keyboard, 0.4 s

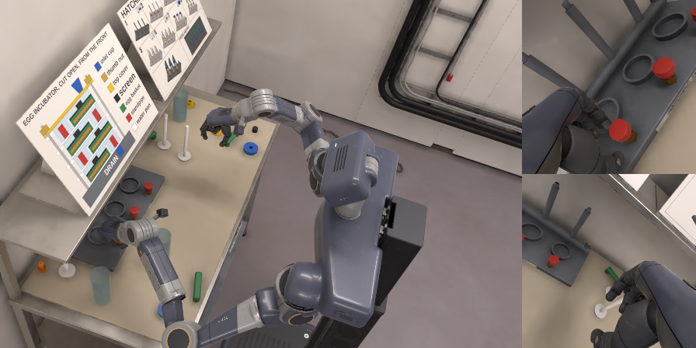R 61 1228 1195, -5 100 1, -94 -5 33, 25, tips 15 19 125, 15 75 125, 6 43 74, -10 40 66, -21 39 59. L -195 1421 913, -6 100 4, 75 7 -66, 18, tips 13 -24 124, 15 -71 126, 6 -43 74, -10 -40 66, -22 -39 59. Base. Camera 2344, 13 75 65, 99 -17 0

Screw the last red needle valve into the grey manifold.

R> d1 w1 L> d14 w20 q3 x1
